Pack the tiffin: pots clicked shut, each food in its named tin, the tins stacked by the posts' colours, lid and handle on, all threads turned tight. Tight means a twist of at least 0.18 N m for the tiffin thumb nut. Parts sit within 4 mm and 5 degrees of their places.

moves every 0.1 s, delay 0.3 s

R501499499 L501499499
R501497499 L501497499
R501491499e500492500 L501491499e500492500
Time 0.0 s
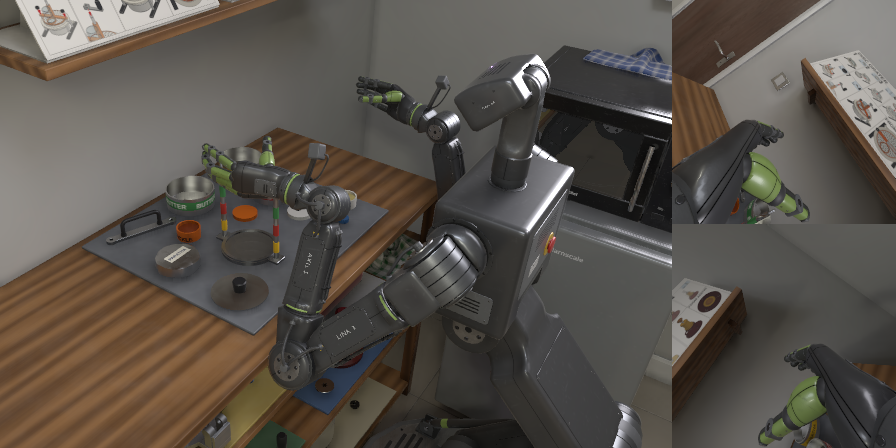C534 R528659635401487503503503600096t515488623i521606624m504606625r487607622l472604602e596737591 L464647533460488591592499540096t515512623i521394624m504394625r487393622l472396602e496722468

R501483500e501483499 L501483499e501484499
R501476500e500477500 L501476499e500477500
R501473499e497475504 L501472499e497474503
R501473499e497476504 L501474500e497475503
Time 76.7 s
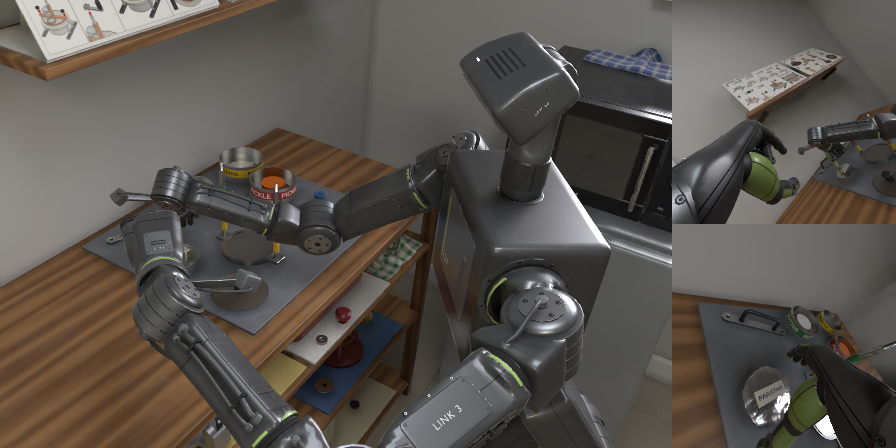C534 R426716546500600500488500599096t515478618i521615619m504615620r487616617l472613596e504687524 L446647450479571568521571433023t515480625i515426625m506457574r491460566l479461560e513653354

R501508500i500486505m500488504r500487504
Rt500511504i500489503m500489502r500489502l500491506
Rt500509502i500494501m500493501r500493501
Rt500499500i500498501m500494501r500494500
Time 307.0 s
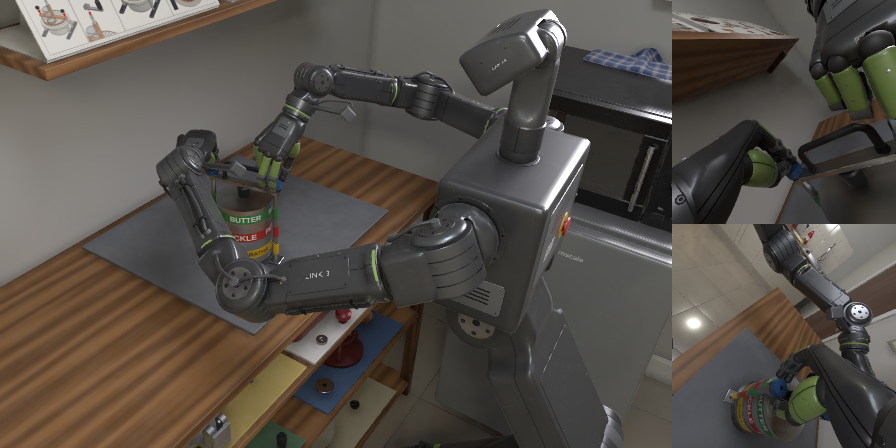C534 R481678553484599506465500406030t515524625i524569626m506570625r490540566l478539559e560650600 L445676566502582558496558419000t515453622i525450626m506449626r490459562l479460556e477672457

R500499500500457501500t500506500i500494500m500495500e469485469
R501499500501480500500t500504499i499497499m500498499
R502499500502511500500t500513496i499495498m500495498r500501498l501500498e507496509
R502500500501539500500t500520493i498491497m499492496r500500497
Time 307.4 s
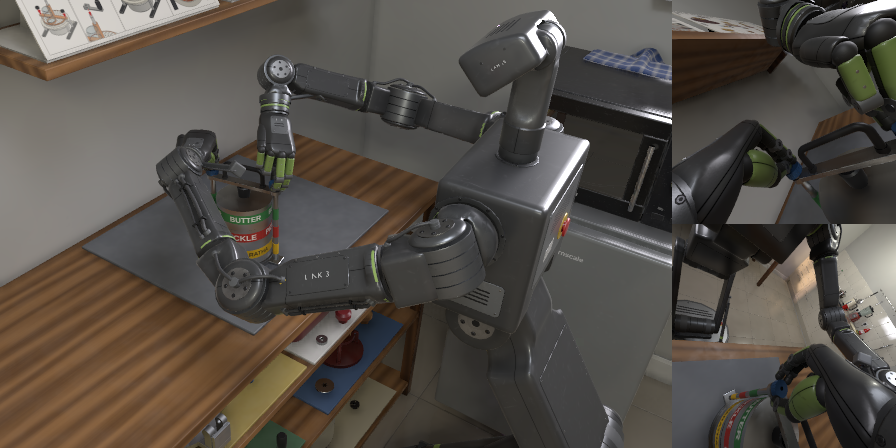C534 R480678553484598492538499408021t516528625i524564626m506565626r490540566l478539559e546647588 L445676566503582558496558419000t515453622i525450626m506449626r490459562l479460556e477672457

R502499500500552500500t501521492i499491497m499491496l501500497
R501498499500554500500t502521493i499490497m499489496r500500497
R500498498500553501500i499489497r500500497l501500498
R500498498500550501500i498489497r500500497l500500498
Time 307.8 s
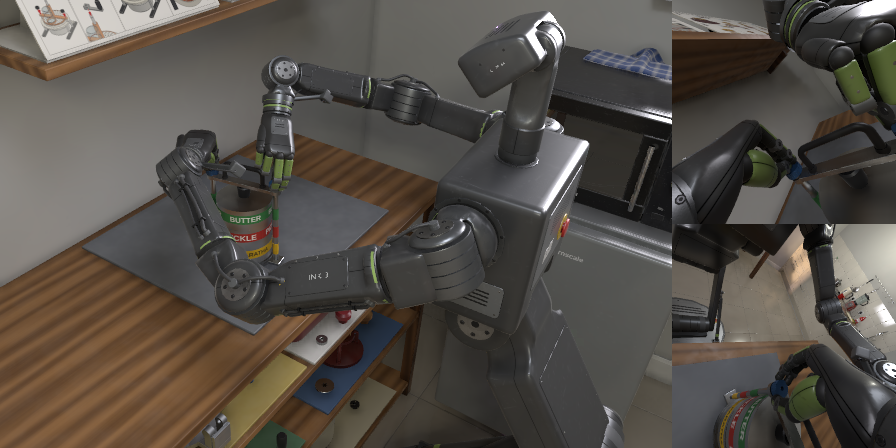C534 R481678553483599501496500400018t514531624i524563625m506565625r490540563l479539557e555649596 L445676566502582558496558419000t515453622i525450626m506449626r490459562l479460556e477672456

R499498499500545501500t502516495i498492498m500492497
R499498499499529501500t501506498i499497499m500497499r500501500l500500501
R500498500499512501500t500499500i500501500m500501500r500500502
Rt500497500i500503500m500503500
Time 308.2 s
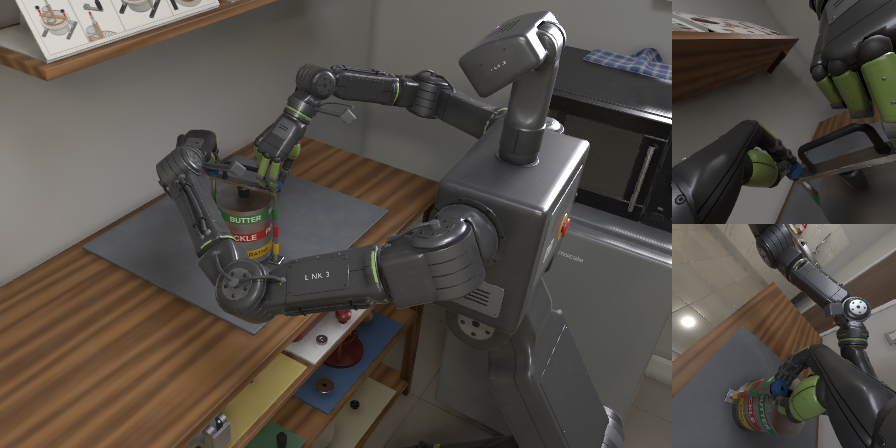C534 R481678553488598513430501428018t515531624i524563625m505564625r491540560l479539555e564646603 L445676566502582558496558419000t515453622i525450626m506449626r490459562l479460556e477672457

Rt500496500i500505500m500505500
hold
Rm500502500
Rt500498500i500502500r500500502l500500502
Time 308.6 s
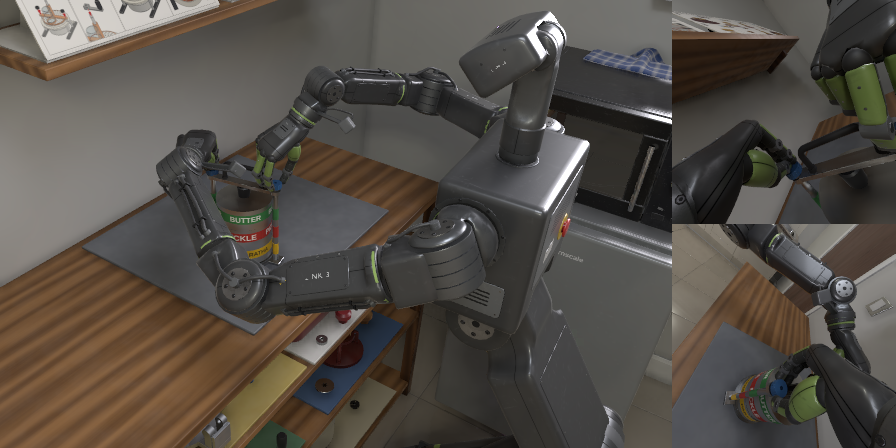C534 R480678553489598513423499436024t515527624i525566626m506567625r491540562l479539556e565646604 L445676566502582558496558419000t515453622i525450626m506449626r490459562l479460556e477672457

R501499499500498500500
R501499500501482500500i499501500m501500500
R502500501501464499500r499500502l500500502
R502500501500455499500e484513488
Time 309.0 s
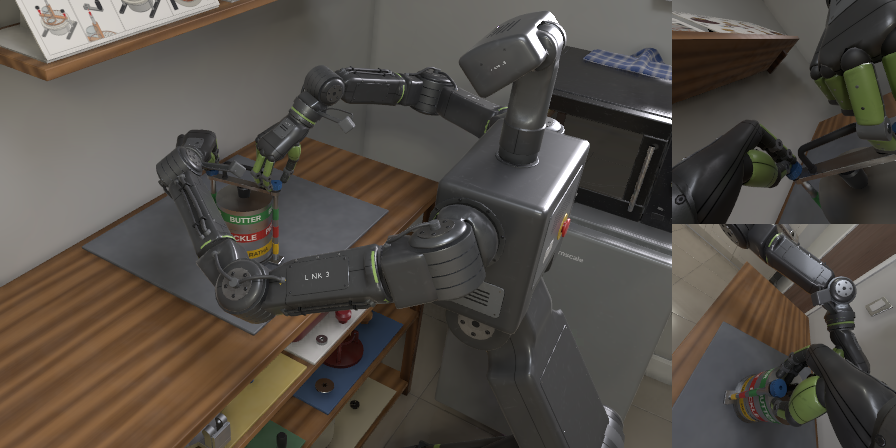C534 R480678553488598513424499435029t514525624i525569625m506569625r491540564l479539558e565646604 L445676566502582558496558419000t515453622i525450626m506449626r490459562l479460556e477672457

R501499501500450500500e474517479
R501500501500447501500t501504500i500495500m500495500
R501501501500444500500
R500499501500449500500t500504500i500494500m500495500e464481465
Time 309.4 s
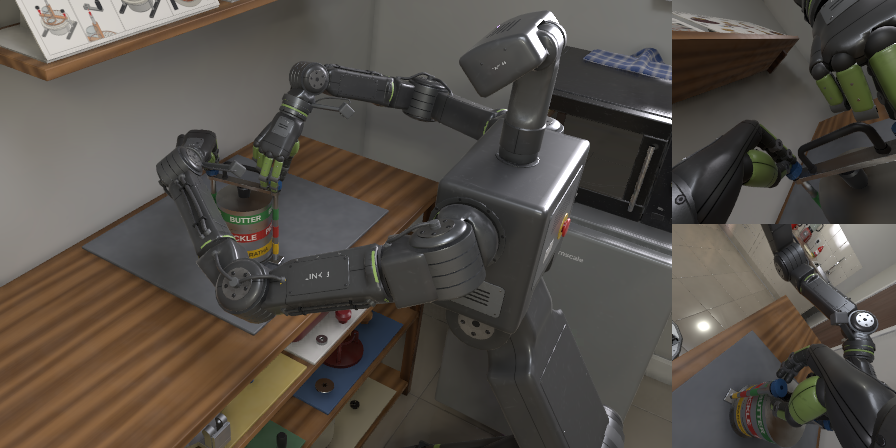C534 R480678553483599502486500401030t514524624i524569625m506569625r490540565l479539559e558651599 L445676566502582558496558419000t515453622i525450626m506449626r490459562l479460556e477672457

R501499500500470500500t500504500i500495500m500500499
R501499500501498500500t500501500i500499500m500499500e500493499
R502500500501528500500t501508498i499496499m500496499r500501499l500500499
R502499500501549500500t501513496i499495498m500493498r500500497l501500497
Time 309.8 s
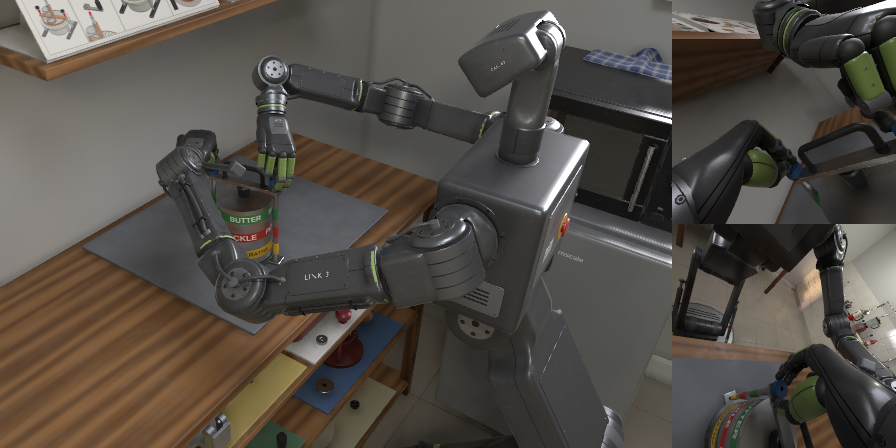C534 R480678553484598492541499409022t515528624i524564626m506565625r490540566l479539559e545647587 L445676566503581558496558419000t515452622i525450626m506449626r490459562l479460556e477672457

R502499499500555501500i499494498
R501498499500554501500t502513496i499493497m499493497r500500497l501501497
R500498499499551501500t503515495i499492497m499492496r500500497l501501497
R499498499499549501500t503517495i498490497m499490496
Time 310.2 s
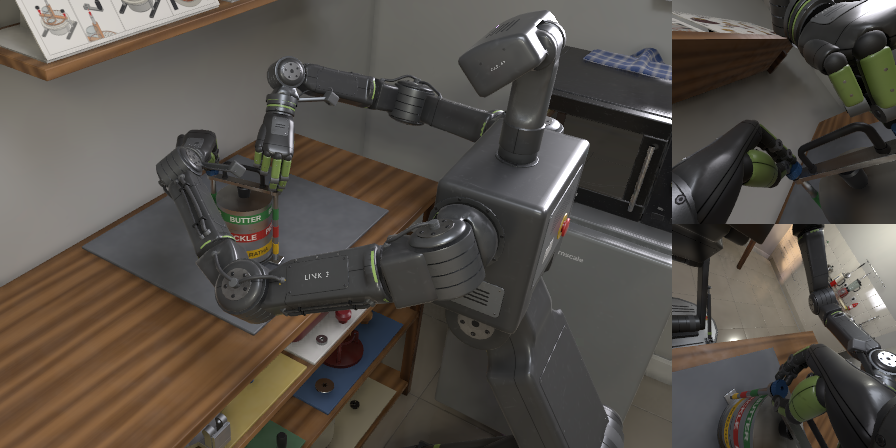C534 R480678553483599503484501401019t514530624i524564625m507565625r490540563l479539557e557649598 L445676566502582558496558419000t515453622i525450626m506449626r490459562l479460556e477672456

R499497499499537501500t503517494r500501497l500500498
R500497499500518501500r500501497l500500498
Rl500500498
hold
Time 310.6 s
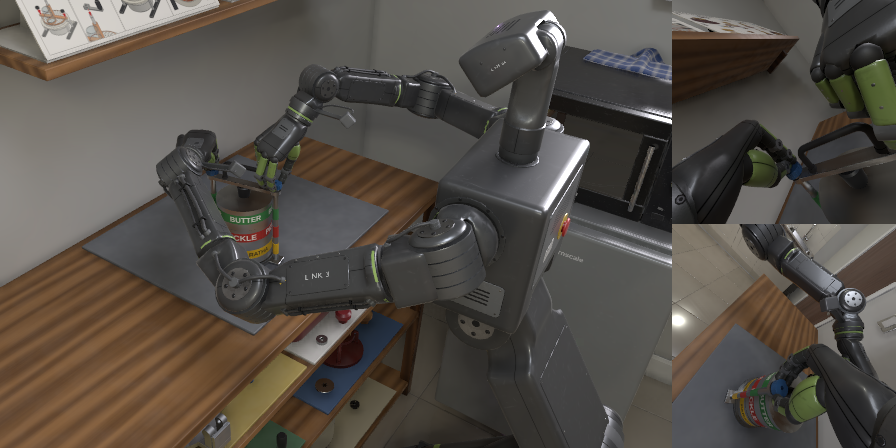C534 R480678553489599513424500435018t515530624i524564625m506564625r490540559l479540554e565647603 L445676566502581558496558419000t515452622i525450626m506449626r490459562l479460556e477672457

Rr500501498l500501498
Rt501509498i499495499m500496499r500501499l500501500
Rt499500500i500499500m500500501r500500501l500500501
R501498500t500498500i500502500m500502500
Rt500496500i500504500m500504500
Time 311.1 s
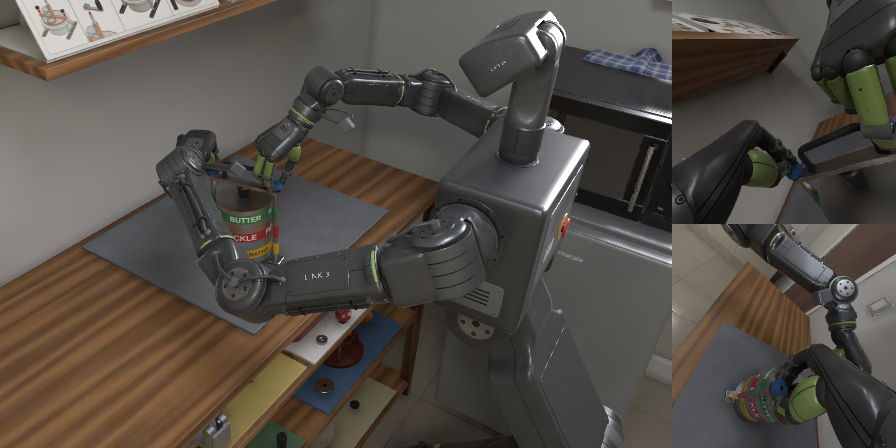C534 R480678553489598513423500436019t516530624i524564626m506564625r490541557l478541552e565647603 L445676566502582558496558419000t515453622i525450626m506449626r490459562l479460556e477672457

Rm500504499
R501499500
Ri500502500m500502500r500500502l500500502
Rt500499500r500499504
R501500500500490500500t500498500m501501500r500499504
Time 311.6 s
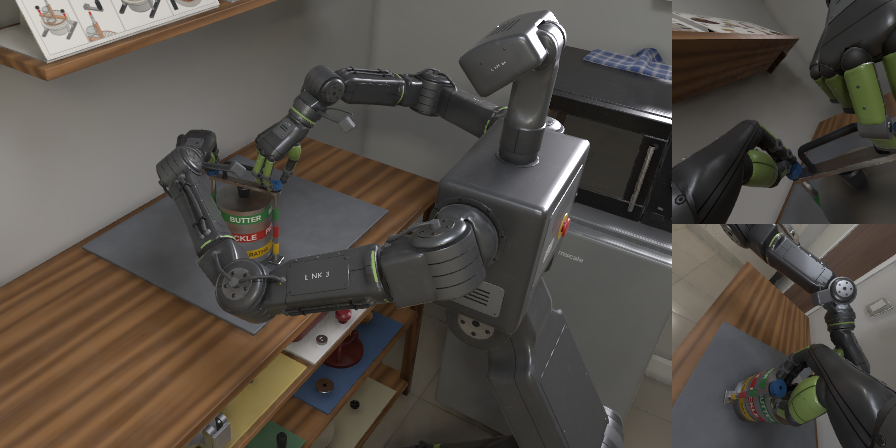C534 R480678553489598513423500436027t516526624i524568626m506568625r490541558l478540553e565646603 L445676566502582558496558419000t515453622i525450626m506449626r490459562l479460556e477672457

R502500501500471500500r500500504l500500502
R502500501500458500500r500501503
R501499501500451500500t500499501r500500502e478514483
R501499501500448500500t500502501i500495500m500497501r500500502l501499504
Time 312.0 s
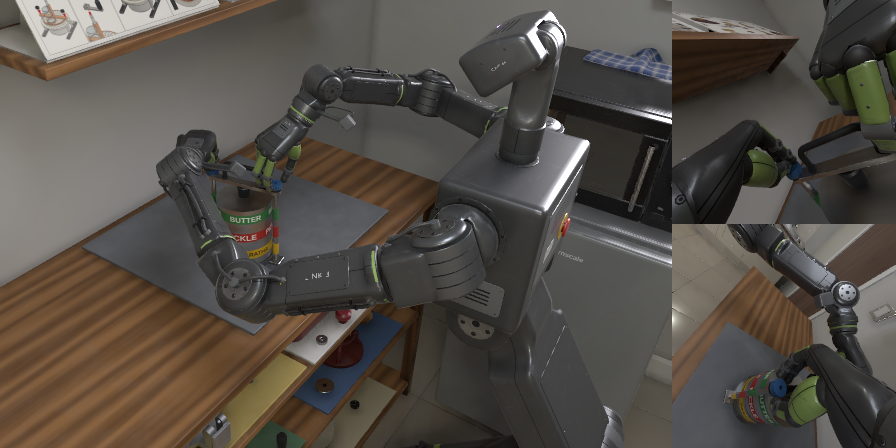C534 R481678554486599510444500417030t515524624i524569626m506569625r490540563l478540556e564648603 L445676566502582558496558419000t515453622i525450626m506449626r490459562l479460556e477672457

R501500501500445500500t500504501i500494500m500496501l501499503
R500500501501444501500t500505500i500494500m500495500
R501499500501461501500t500506500i500499500m500494500e471484472
R501499500501486500500t500502499i500497499m500498499
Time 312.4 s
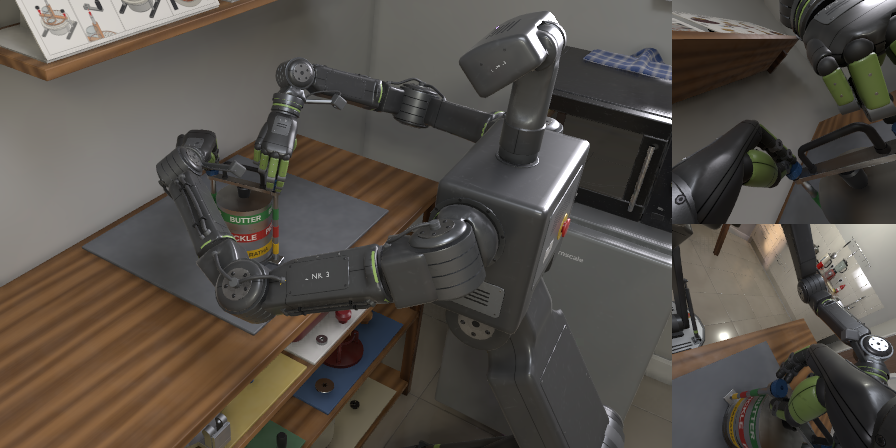C534 R480678554483599498509499400026t515525625i524566626m506567626r490540566l479539559e552651594 L445676566502582558496558419000t515453622i525450626m506449626r490459562l479460556e477672457

R502499501501517500500t500509497i499495498m500496498r500500499l500500499e512497514
R502500500501543500500t501516495i499491497m499492496r500500497l500500497
R502499500500554500500t502521493i498490497m499490496
R501498499499555500500i498490497r500500497l501501497
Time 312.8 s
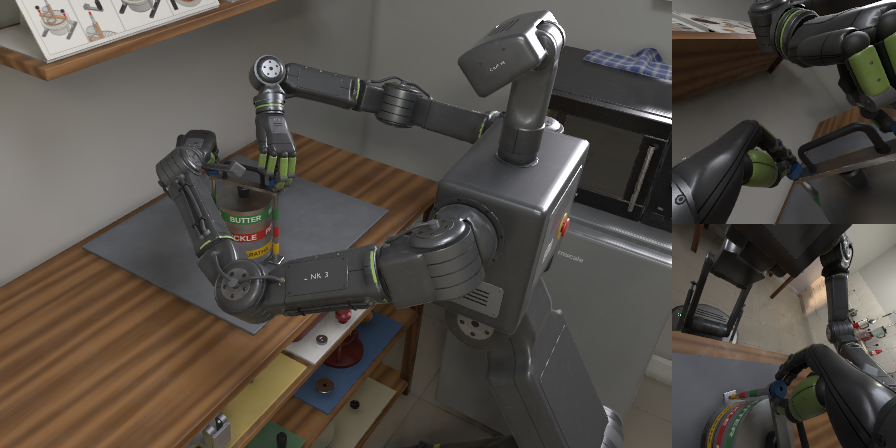C534 R480678553483598495532500405020t515528624i524564625m507564625r490540566l479539559e548647590 L445676566503581558496558419000t515452622i525450626m506449626r490459562l479460556e477672457

R500498499499553501500i498489497m500490496r500500497l501501498
R500498499500550501500l501501498
R500498499500544501500t502513496i499492498m500493497
R500498499499526501500t500504499i499498499m500498499r500500501l500500501
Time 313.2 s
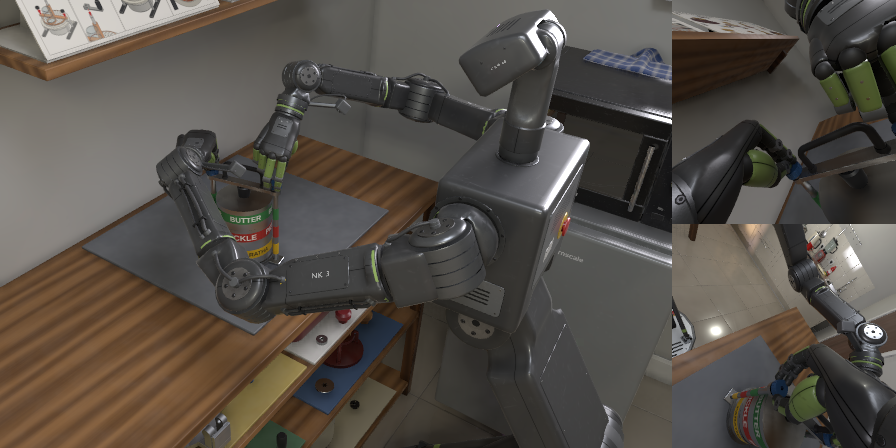C534 R480678553485599508455501411018t515531624i524563625m506564625r490540562l479540555e562648601 L445676566502582558496558419000t515452622i525450626m506449626r490459562l479460556e477672456

Rt500499500i500501500m500501500
Rt500497500i500504500m500503500
R500498500t500496500i500504500m500504500
hold
